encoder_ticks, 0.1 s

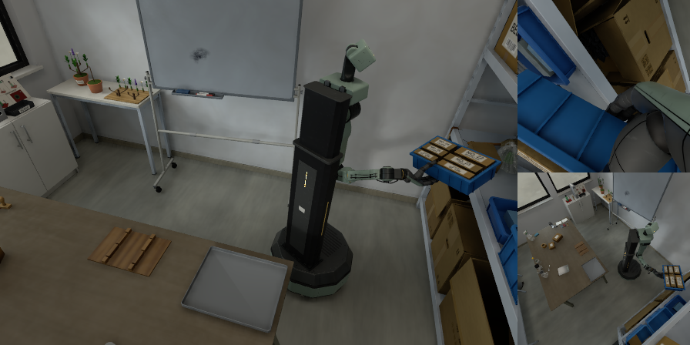R joints 86 -5 128 62 -65 127, 315 -458 289, 76 -42 49, 39 -32 -87, 98, tips 20 1 149, 27 118 149, 5 118 150, -16 117 145. Torso joints 572. Base. Camera -1295 -861 1334, 52 59 -62, 76 -66 2
3027,1986,3509,2757,1308,3491,98,20,1,149,27,118,149,5,118,150,-16,117,145,572,0,0,2048

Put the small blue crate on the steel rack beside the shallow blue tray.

3030,1981,3501,2788,1329,3461,83,20,33,148,27,87,151,5,99,150,-15,108,146,572,5,0,2064
